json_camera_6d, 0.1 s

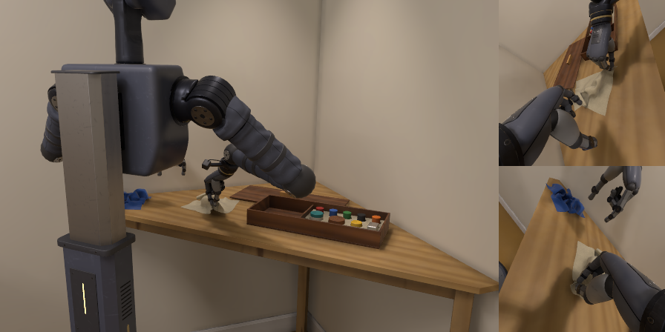R -128 131 1559, -1 97 23, -63 -19 75, 0, tips 14 40 123, 17 55 124, 7 45 63, -10 43 56, -22 42 51. L -292 23 1648, -2 97 23, -99 2 -14, 50, tips 15 -2 125, 16 -89 126, 6 -44 74, -10 -40 66, -21 -39 59. Base. Camera 550, 1 -97 -24
{"right": {"position": [-0.128, 0.131, 1.559], "rotation": [-0.776, 0.142, -0.615, -0.631, -0.187, 0.753], "gripper": 0.000, "thumb": [0.014, 0.040, 0.123], "index": [0.017, 0.055, 0.124], "middle": [0.007, 0.045, 0.063], "ring": [-0.010, 0.043, 0.056], "little": [-0.022, 0.042, 0.051]}, "left": {"position": [-0.292, 0.023, 1.648], "rotation": [0.142, 0.229, -0.963, -0.990, 0.017, -0.142], "gripper": 0.050, "thumb": [0.015, -0.002, 0.125], "index": [0.016, -0.089, 0.126], "middle": [0.006, -0.044, 0.074], "ring": [-0.010, -0.040, 0.066], "little": [-0.021, -0.039, 0.059]}, "base": [0.000, 0.000, 0.000]}

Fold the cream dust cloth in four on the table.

{"right": {"position": [-0.128, 0.131, 1.559], "rotation": [-0.776, 0.141, -0.615, -0.631, -0.187, 0.753], "gripper": 0.000, "thumb": [0.017, 0.057, 0.116], "index": [0.019, 0.039, 0.117], "middle": [0.007, 0.045, 0.063], "ring": [-0.011, 0.043, 0.056], "little": [-0.022, 0.042, 0.051]}, "left": {"position": [-0.276, 0.038, 1.650], "rotation": [0.047, 0.234, -0.971, -0.999, 0.002, -0.048], "gripper": 0.039, "thumb": [0.015, -0.011, 0.125], "index": [0.016, -0.083, 0.126], "middle": [0.006, -0.044, 0.075], "ring": [-0.011, -0.040, 0.066], "little": [-0.021, -0.039, 0.060]}, "base": [0.000, 0.000, 0.000]}
